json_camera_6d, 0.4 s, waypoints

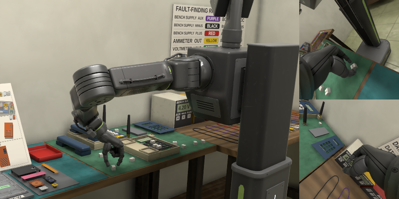R 200 -14 1832, -5 98 22, -81 -17 57, 8, tips 13 25 104, 13 55 105, 5 36 62, -8 34 55, -18 32 50. L -124 218 1358, -4 98 21, -95 3 -32, 13, tips 13 -21 105, 12 -56 106, 6 -36 62, -8 -33 55, -18 -33 50. Base. Camera 526, 5 -98 -21
{"right": {"position": [0.200, -0.014, 1.832], "rotation": [-0.588, 0.145, -0.796, -0.807, -0.167, 0.566], "gripper": 0.008, "thumb": [0.013, 0.025, 0.104], "index": [0.013, 0.055, 0.105], "middle": [0.005, 0.036, 0.062], "ring": [-0.008, 0.034, 0.055], "little": [-0.018, 0.032, 0.050]}, "left": {"position": [-0.124, 0.218, 1.358], "rotation": [0.320, 0.211, -0.924, -0.947, 0.027, -0.321], "gripper": 0.013, "thumb": [0.013, -0.021, 0.105], "index": [0.012, -0.056, 0.106], "middle": [0.006, -0.036, 0.062], "ring": [-0.008, -0.033, 0.055], "little": [-0.018, -0.033, 0.050]}, "base": [0.000, 0.000, 0.000]}

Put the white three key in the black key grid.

{"right": {"position": [0.200, -0.014, 1.832], "rotation": [-0.588, 0.145, -0.796, -0.807, -0.167, 0.566], "gripper": 0.008, "thumb": [0.013, 0.024, 0.104], "index": [0.013, 0.055, 0.105], "middle": [0.005, 0.036, 0.062], "ring": [-0.008, 0.034, 0.055], "little": [-0.018, 0.032, 0.049]}, "left": {"position": [-0.123, 0.226, 1.359], "rotation": [0.325, 0.212, -0.922, -0.945, 0.028, -0.326], "gripper": 0.004, "thumb": [0.013, -0.027, 0.105], "index": [0.013, -0.049, 0.106], "middle": [0.005, -0.037, 0.062], "ring": [-0.009, -0.033, 0.056], "little": [-0.017, -0.033, 0.050]}, "base": [0.000, 0.000, 0.000]}
